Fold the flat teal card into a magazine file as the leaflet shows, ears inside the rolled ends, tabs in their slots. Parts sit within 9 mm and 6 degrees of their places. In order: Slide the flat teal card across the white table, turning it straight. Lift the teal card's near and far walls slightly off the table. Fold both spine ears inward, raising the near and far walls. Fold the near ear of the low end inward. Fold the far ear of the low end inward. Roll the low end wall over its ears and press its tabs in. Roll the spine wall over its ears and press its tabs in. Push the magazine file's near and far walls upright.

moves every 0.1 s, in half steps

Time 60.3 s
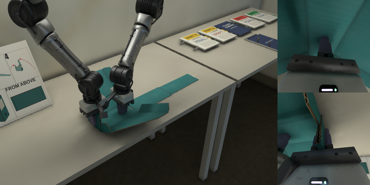C534 R457686481500600500425500434009e407577498 L483691504500600500434500575000e511591559

L499446504
L493422511497500499500
L485418524497500497500
L470426544494500494500e499496572
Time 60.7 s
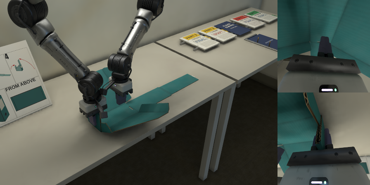C534 R457686481501600500425500434009e407577498 L482677506501600499434502575000e513592572

L458434558491500492500
L449442569491500490500
L445448575488500489500
L444452578488500489500
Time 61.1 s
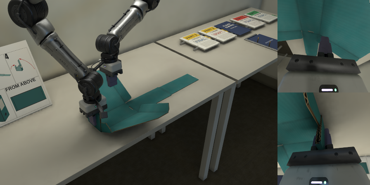C534 R457686481500600500425500434009e407577498 L471664520508599491435512575000e509590589

L442458580487498487500
L440472581485498488500
L439486583485500488500
L441500583485500486500e472480537
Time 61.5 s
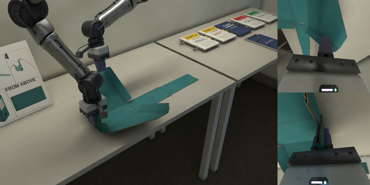C534 R457686481500600500425500434009e407577498 L458657538517597481436526572000e503584603

L442512580485500486500e471482522
L449528574485500486500e466486507
L456544563487500487500e462490487
L482564529491500492500
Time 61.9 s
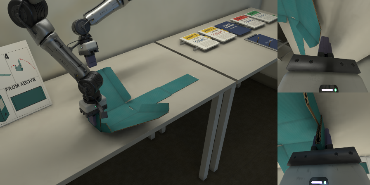C534 R457686481500600500425500434009e407577498 L446663554527591470439540568000e495581604

L509572497497500497500
L530550471
L537518460
L538480462
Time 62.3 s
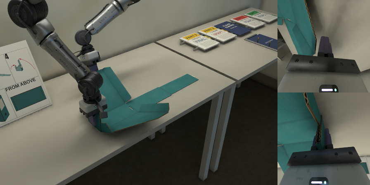C534 R457686481501600500425500434009e407577498 L449673550528591468440543568000e495583597

L535452465
L535444465
L537448460
L541452457e530506507
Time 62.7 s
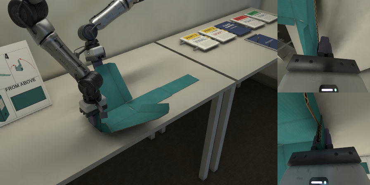C534 R457686481501600500425500434009e407577498 L457663542528591469440542568000e501584603

L541458457
L527476472
hold
hold
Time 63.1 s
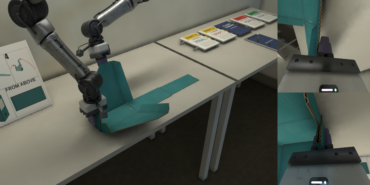C534 R457686481501600500425500434009e407577498 L463656535528591469440542568000e505585603

hold
hold
L485512518500500500540
L470526535500500500540
L463530546500500500540
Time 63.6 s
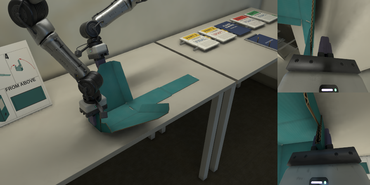C534 R457686481501600500425500434009e407577498 L460659539528591469440542568000e503584603

L466522543500500500540
L476486529500500500540
L488446515500500500540
L501422504500500500540
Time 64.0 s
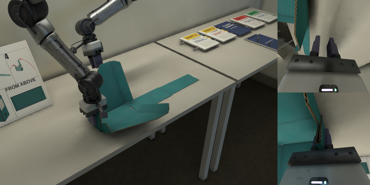C534 R457686481501600500425500434009e407577498 L454656545528591468440542568028e500582606

L513416496501500502540e513490534
L535428486506496504540e524496528
L558446479509490510536e530500522
L580478476514486516500e540506512
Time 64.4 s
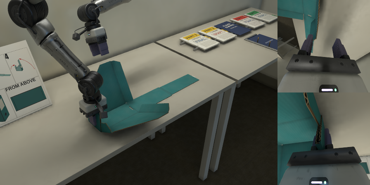C534 R457686481501600500425500434009e407577498 L461640542525593473436537567064e504580613

L596506472517482520500e549512501
L600520471517480520500e550516492
L599522476518480522500
L599524482517478520500
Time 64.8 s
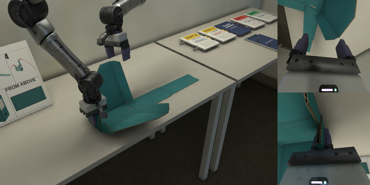C534 R457686481501600500425500434009e407577498 L482643536512599488422517560082e515583612

L599528488514476516500
L599530499511470515500
L595532508508466512500
L591534520504464507500
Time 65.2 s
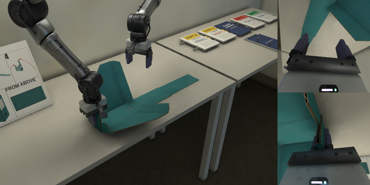C534 R457686481501600500425500434009e407577498 L501649535503600498411503545082e525584612

L585534529503464503500
L581534534503462501500
L578534539500462500500
L577534548500464500500
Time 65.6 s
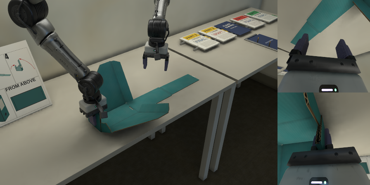C534 R457686481501600500425500434009e407577498 L521657542500600500401500515082e531581618

L581534553499464498500
L584534556499464498500
L583532561500464500500
L582532563502466499500
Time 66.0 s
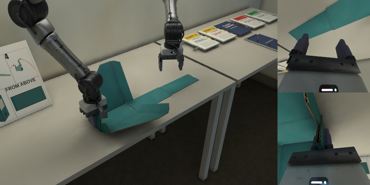C534 R457686481501600500425500434009e407577498 L537664553500600500400500490082e536577625

L578530565501468497500
L579530567499470498500
L578528569499472498500
L578528571501472497500
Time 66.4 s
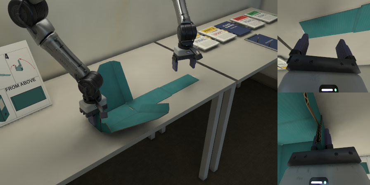C534 R457686481501600500425500434009e407577498 L555671567501600500406501467082e541572630

L578528571502470499500
L578528569502470499500
L577528567501472497500
L574528566499472498500
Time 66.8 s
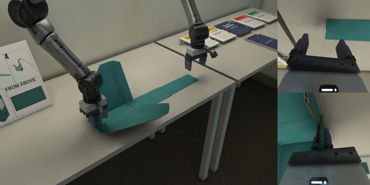C534 R457686481501600500425500434009e407577498 L573678584502600501417502444082e547570631

L568524560499474498500
L545514540502484499500
L520506516
hold
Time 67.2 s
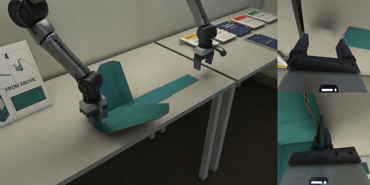C534 R457686481501600500425500434009e407577498 L583682593502600502425503434082e551570630

L501500502500500500500
L500500500
hold
L500504500
L499528496
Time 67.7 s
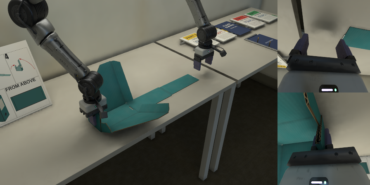C534 R457686481501600500425500434009e407577498 L583682593502600502425503434082e551570629

L497552491
L494548489
L494530494
L494514496
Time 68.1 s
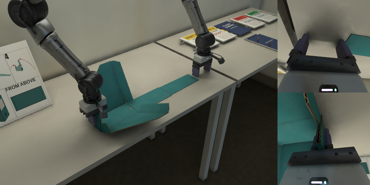C534 R457686481501600500425500434009e407577498 L582691591502600502425502434082e550576621

L492506494
L491506490
L485504488
L485496488
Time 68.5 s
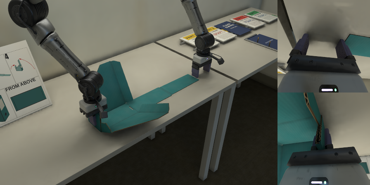C534 R457686481500600500425500434009e407577498 L581691590502600501425502434081e549577621

L492484494
L492466494
L489450491
L485438488
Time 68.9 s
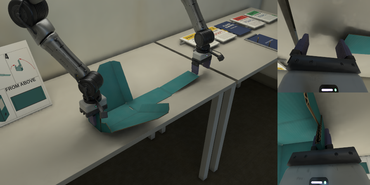C534 R457686481500600500425500434009e407577498 L581684589502600503425504434080e548573627

L482434483
L477434480
L473436477
L468438473
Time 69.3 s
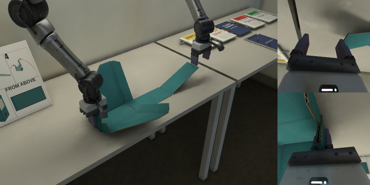C534 R457686481500600500425500434009e407577498 L578672587502600503425504434080e547566635

L465442470
L461446466
L459448465
L456452462
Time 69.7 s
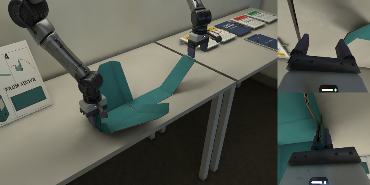C534 R457686481500600500425500434009e407577498 L571657581502600502425503434080e545561640

L459464465e489498506
L489500491
L524538522
L542552537
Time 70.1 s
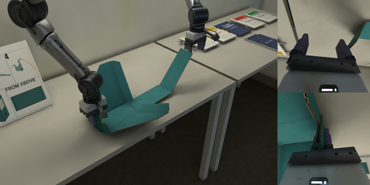C534 R457686481501600500425501434009e407577498 L567655578502600502425502434082e545562640

L542556537
L542556537
L539554536498500501500
L533558531494500506500
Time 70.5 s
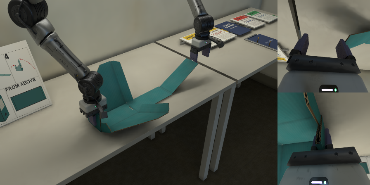C534 R457686481500600500425500434009e407577498 L578669587501600501425502434082e549564637

L525564523491500511500
L520566516488500515500
L515560512488500515500
L511538509492500509500
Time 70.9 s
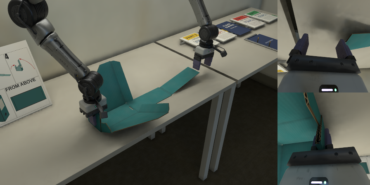C534 R457686481500600500425500434009e407577498 L582683591491599493425489434082e555570629

L506516504495500504500
L503504503
hold
hold
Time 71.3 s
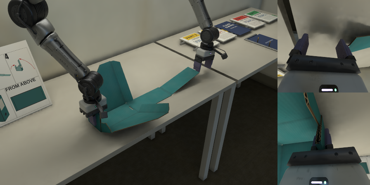C534 R457686481500600500425500434009e407577498 L583685591490599490426486435082e555571627

L492508494496500506500
L483514487491500511500
L485506488
L491494492
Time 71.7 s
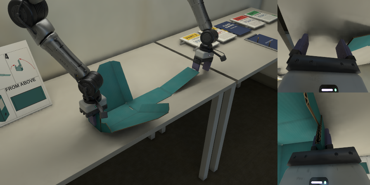C534 R457686481501600500425500434009e407577498 L580687589484598486427479435082e555572625

L494484496499500503500
L494472494495500504500
L487456487494500506500
L480442484492500509500
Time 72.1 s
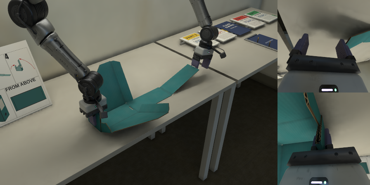C534 R457686481500600500425500434009e407577498 L578682588483597484427477436082e556569630

L473436477492500509500
L470438474492500509500
L467442471491500511500
L465444470490500509500
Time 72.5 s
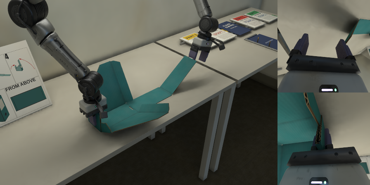C534 R457686481500600500425500434009e407577498 L571667581475594478429466438082e557561637

L462448468494500506500
L459452465496500506500
L456458462497500505500
L455462460497500503500
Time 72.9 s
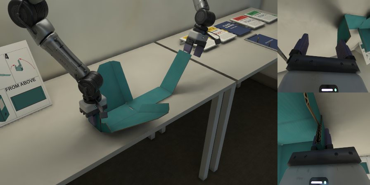C534 R457686481500600500425500434009e407577498 L562656574471592475431461439082e556557641

L453468459497500503500
L450474458
L450482456
L450496456
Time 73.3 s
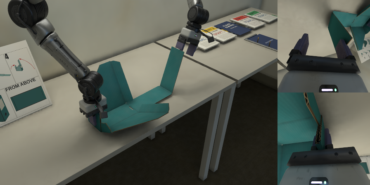C534 R457686481500600500425500434009e407577498 L553651565470591473431460439082e551560641

L458534463503500495500
L470572472508500491500
L482596483508500491500
L491602490508500491500
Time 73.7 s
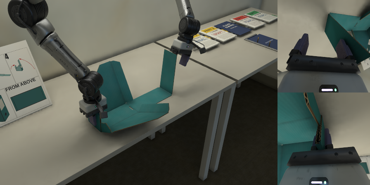C534 R457686481501600500425500434009e407577498 L544664557474594477430465438082e542571631

L495592497506500494500
L495582497504500494500
L497574499504500494500
L497562499
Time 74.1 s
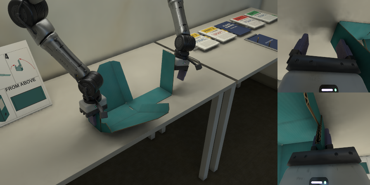C534 R457686481500600500425500434009e407577498 L543683556478596481428471437082e538580620

L497524499
L495482497499500503500
L489454491496500506500
L483438487494500506500
